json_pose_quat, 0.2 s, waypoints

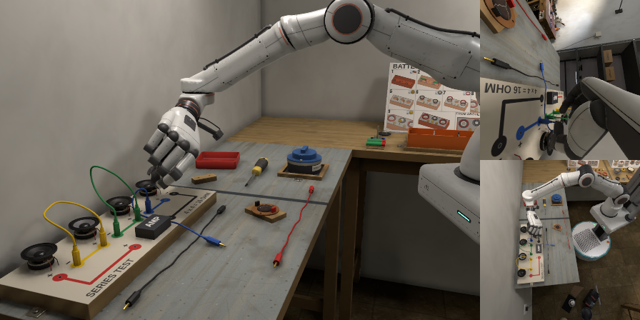R 802 -77 891, 63 33 -70, -36 93 12, 10, tips 24 44 154, 25 89 156, 9 63 97, -14 58 85, -31 57 77. Base. Camera 641 865 1232, -4 -96 -29, -100 4 -2
{"arm": {"position": [0.802, -0.077, 0.891], "rotation": [0.364, -0.146, 0.912, 0.124], "gripper": 0.010, "thumb": [0.024, 0.044, 0.154], "index": [0.025, 0.089, 0.156], "middle": [0.009, 0.063, 0.097], "ring": [-0.014, 0.058, 0.085], "little": [-0.031, 0.057, 0.077]}, "base": [0.000, 0.000, 0.000]}

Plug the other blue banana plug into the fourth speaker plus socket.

{"arm": {"position": [0.789, -0.075, 0.920], "rotation": [0.303, -0.131, 0.936, 0.125], "index": [0.025, 0.090, 0.156], "middle": [0.009, 0.062, 0.105], "ring": [-0.014, 0.057, 0.091], "little": [-0.031, 0.057, 0.080]}}
